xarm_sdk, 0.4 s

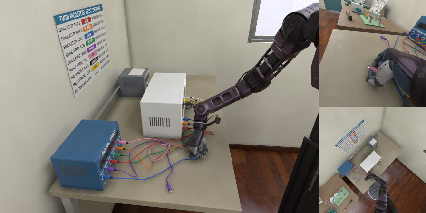R 304 -292 5, -16 40 -90, 93 38 0, 6, tips 15 26 91, 15 53 91, 5 36 63, -8 33 55, -18 33 50. Base. Camera 716 310 666, -31 -81 -49, -93 37 -4
arm.set_servo_cartesian([303.9, -292.4, 5.1, 179.8, -25.5, 112.2])
arm.set_gripper_position(64)
arm.move_thumb(14.8, 26.0, 91.0)
arm.move_index(14.9, 53.1, 91.3)
arm.move_middle(5.2, 36.3, 62.6)
arm.move_ring(-7.7, 33.4, 55.1)
arm.move_little(-18.0, 33.0, 50.1)
base.move(0.0, 0.0, 0.0)

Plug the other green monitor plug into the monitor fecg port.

arm.set_servo_cartesian([303.1, -292.4, 3.3, 180.3, -26.1, 111.8])
arm.set_gripper_position(0)
arm.move_thumb(14.8, 30.0, 90.0)
arm.move_index(15.9, 48.1, 91.3)
arm.move_middle(5.2, 36.3, 62.7)
arm.move_ring(-7.7, 34.2, 55.1)
arm.move_little(-17.9, 33.0, 50.1)
base.move(0.1, 0.0, 0.0)
